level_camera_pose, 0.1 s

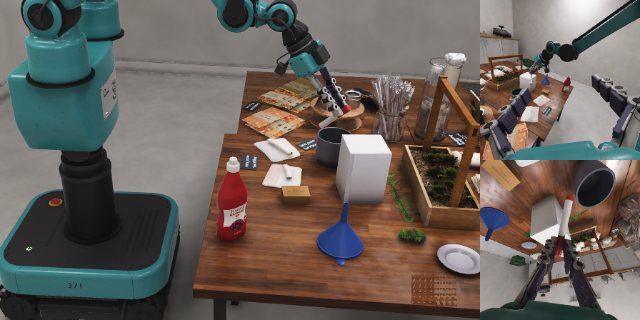R 251 531 1175, 57 81 -15, 56 -25 79, 15. L -50 349 1528, 31 7 -95, -85 -42 -31, 116. Camera 745, 2 50 86, 100 -3 0
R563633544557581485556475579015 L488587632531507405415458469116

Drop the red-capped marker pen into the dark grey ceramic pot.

R571634558560577478547488587011
